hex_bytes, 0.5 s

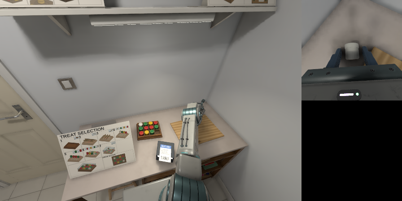R 483 835 820, 40 76 51, 79 0 -61, 54. Base. Head -14 40. Camera 855, 0 64 77, 100 0 0

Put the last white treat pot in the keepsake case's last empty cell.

7FD800804800800800FFF800800800800800
